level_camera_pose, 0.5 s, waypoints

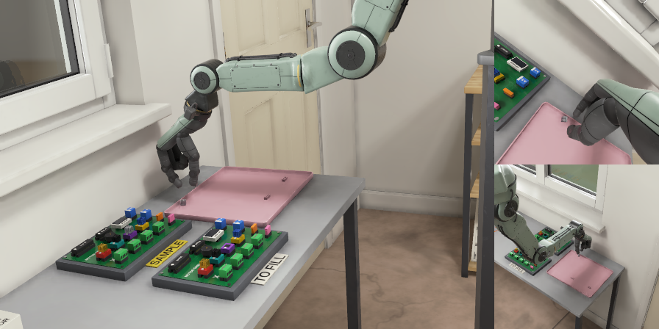R -193 510 1437, 14 99 -7, -89 16 43, 10, tips 19 36 149, 21 77 150, 8 52 89, -13 49 79. Camera 576, -3 32 95, 100 9 0
R452628609514599493411516543010t500500500i500500500m500500500r500500500

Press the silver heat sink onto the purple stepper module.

R453632607514599493411516543008t500501500i500499501r500500499
